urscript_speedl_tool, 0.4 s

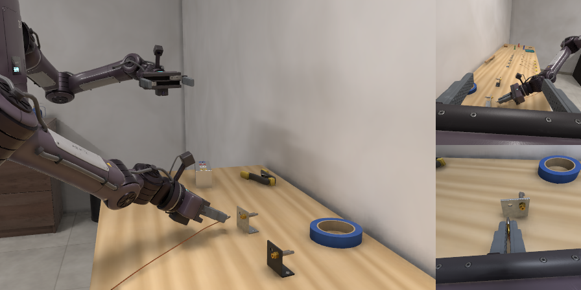R 0 332 871, 75 50 43, 49 0 -87, 5. L -131 38 1121, 40 7 -92, -92 2 -39, 110. Camera 373, 0 19 98, 100 1 0

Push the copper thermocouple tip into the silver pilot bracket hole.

speedl(in_tool([0.010, 0.008, 0.016, -0.07, 0.04, 0.04]), a=5) # right
rq_move(254) # right
speedl(in_tool([0.000, 0.000, 0.000, 0.00, 0.00, 0.00]), a=5) # left
rq_move(0) # left
